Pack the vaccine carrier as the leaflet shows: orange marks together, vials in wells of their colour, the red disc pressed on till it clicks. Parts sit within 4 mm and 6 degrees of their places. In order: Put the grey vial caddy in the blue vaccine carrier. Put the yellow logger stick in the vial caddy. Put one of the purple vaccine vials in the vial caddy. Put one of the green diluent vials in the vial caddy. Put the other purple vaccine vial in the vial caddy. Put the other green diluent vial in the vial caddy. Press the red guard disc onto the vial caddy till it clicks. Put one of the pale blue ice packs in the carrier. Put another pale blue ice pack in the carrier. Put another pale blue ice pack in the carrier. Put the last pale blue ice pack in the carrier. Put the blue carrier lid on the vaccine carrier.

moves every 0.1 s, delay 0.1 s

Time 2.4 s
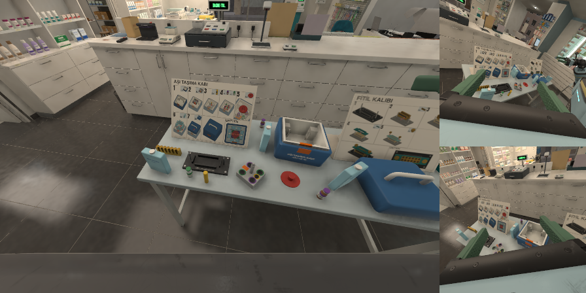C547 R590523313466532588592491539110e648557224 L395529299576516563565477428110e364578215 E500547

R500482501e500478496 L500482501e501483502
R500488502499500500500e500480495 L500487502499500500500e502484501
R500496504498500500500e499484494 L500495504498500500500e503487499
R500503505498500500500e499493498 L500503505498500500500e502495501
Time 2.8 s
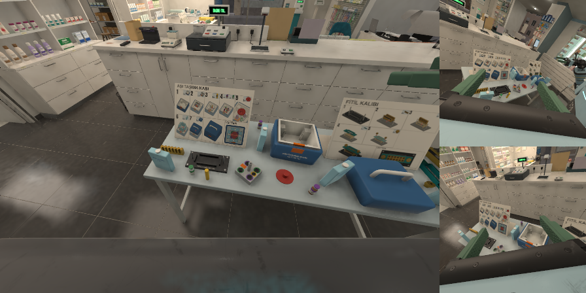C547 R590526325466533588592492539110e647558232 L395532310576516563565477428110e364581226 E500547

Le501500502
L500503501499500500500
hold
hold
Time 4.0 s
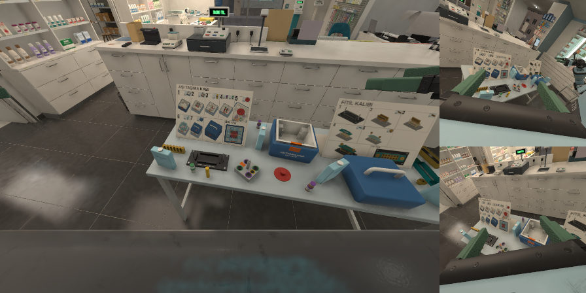C547 R590532329466539586593499538110e647561237 L395535314576517563565476428110e365583228 E500547

R497512503493501503500e499503508
R495513503492501504500e498504511
R494512502492501504500e498503511
R493513502491501503500e498502512
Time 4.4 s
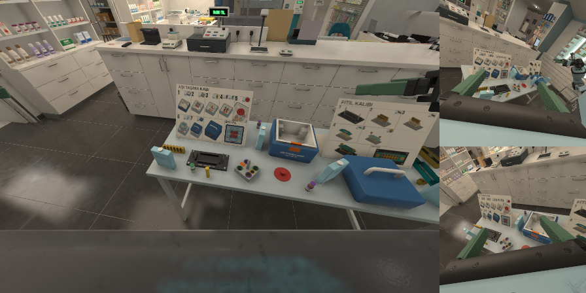C547 R588538330465546581593508536110e646562241 L395535314576517563565476428110e365583228 E500547

R492514503491501503500e497501514
R490514503491501503500e496501515
R489516502489501502500e496500517
R489513501489501501500e496497518
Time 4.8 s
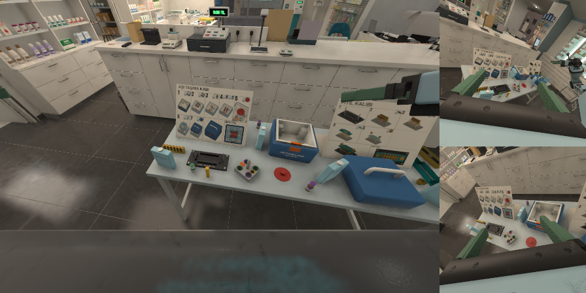C547 R583544331464557574593517532110e644563248 L395534314576517563565476428110e365583228 E500547

R489514501489502501500e496497517
R489513501490502500500e496495517
R489512500490502499500e496493517
R490512499490502498500e495492517
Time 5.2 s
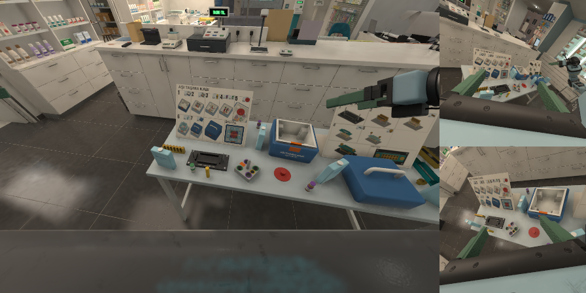C547 R579550331466568565594522526110e643561255 L395535314576517563565476428110e365583228 E500547

R491510499490503497500e495490517
R492509499491503496500e495489516
R493508498492503495500e495488515
R495507497492504495500e495487514
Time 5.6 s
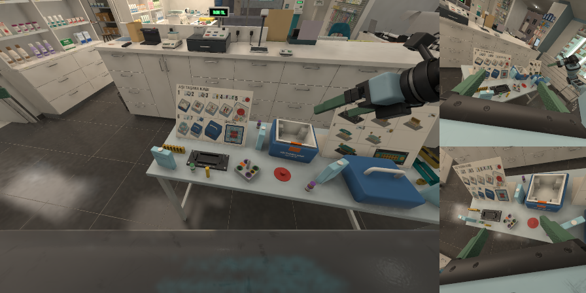C547 R575555331473579556596519519110e640556263 L395535314576517563565476428110e365583228 E500547

R497507498492504494500e496487513
R499505498493504494500e496487512
R500503498494504494500e496487510
R501503497495504494500e496487508
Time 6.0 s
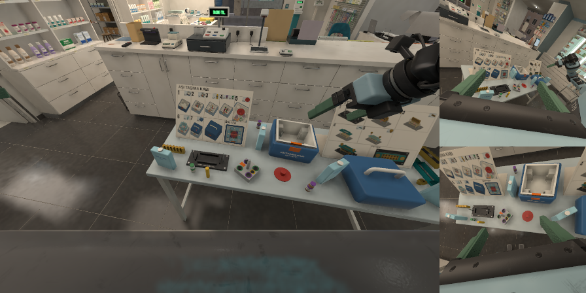C547 R574557330484586548599512511110e638550268 L395535313576517563565476428110e365583228 E500547

R502502497496504494500e497487506
R502502498497504495500e497489506
R502500499497504495500e498490505
R503500499497503496500
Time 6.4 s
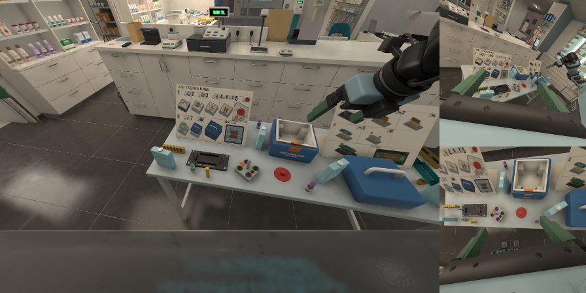C547 R575558329494590544600504504110e637545270 L395534313576517563565476428110e365583228 E500547

R503499499498503497500e498493502
R502501499499502497500
R501500499500501498500
hold
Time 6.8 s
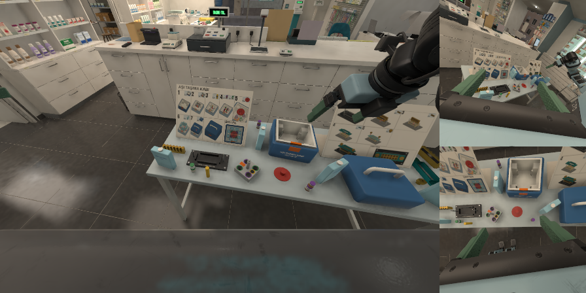C547 R576558329499590543600500501110e636543272 L395535314576517563565476428110e365583229 E500547

hold
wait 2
L502500500
L504501502498501500500e500500504
L506503503497501500500e500500507
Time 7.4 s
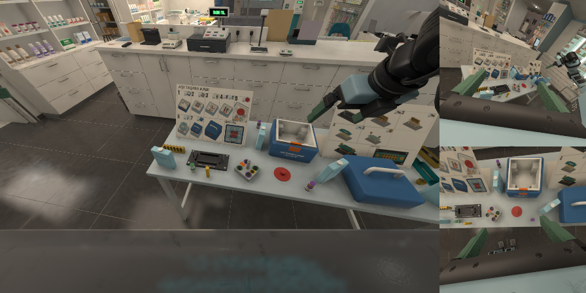C547 R576558329499590543600500501110e636543272 L396535314576518562565475428110e365583229 E500547

L509504504496502501500e500500507
L512506505495502501500e500499509
L514505506495502501500e500499511
Re500497499 L517508507493503501500e501499513
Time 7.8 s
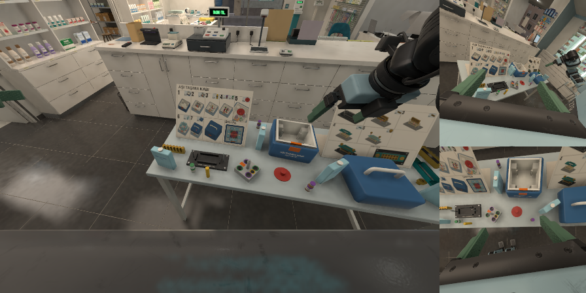C547 R576558329499590543600500501110e636543271 L401537316578523559563470428110e365582233 E500547

L519507507492503502500e501498515
L520507507492503503500e501497517
L522510508491503503500e501497517
L523509507491502504500e501495518
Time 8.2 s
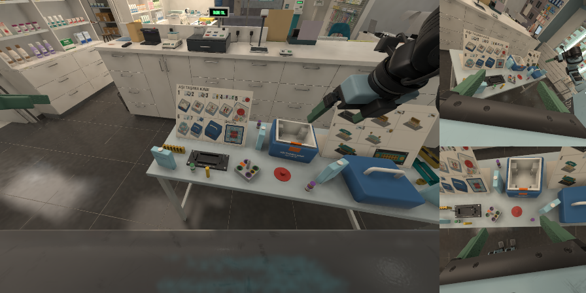C547 R576558329499591542600500501110e636543271 L410541320579533551561463430110e365581240 E500547

R500498500500500500500 L524509506490502505500e501493519
L524511506489501505500e501492520
R500500500 L523510506489501506500e501490520
L523510505490500508500e502488520
